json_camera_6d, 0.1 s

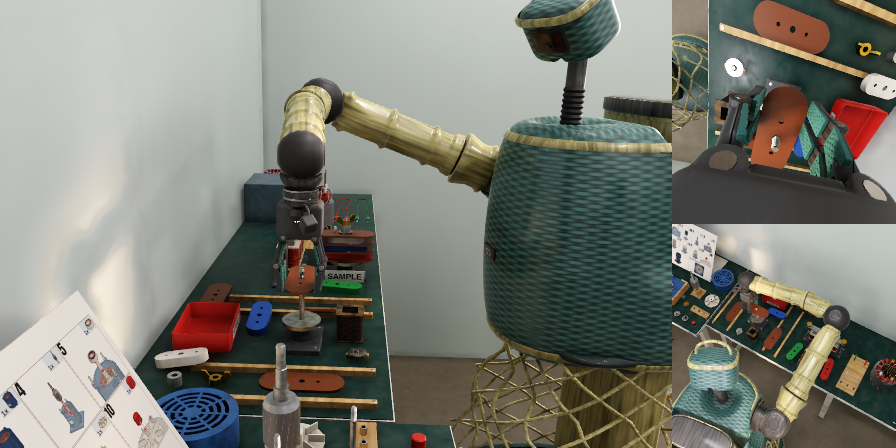R -67 102 1065, -3 97 26, -100 -4 4, 56. Base. Camera 534, 2 -96 -27
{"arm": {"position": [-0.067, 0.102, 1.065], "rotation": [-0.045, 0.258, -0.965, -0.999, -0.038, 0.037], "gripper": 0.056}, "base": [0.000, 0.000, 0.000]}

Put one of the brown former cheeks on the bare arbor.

{"arm": {"position": [-0.067, 0.116, 1.069], "rotation": [-0.045, 0.267, -0.963, -0.999, -0.039, 0.036], "gripper": 0.048}, "base": [0.000, 0.000, 0.000]}
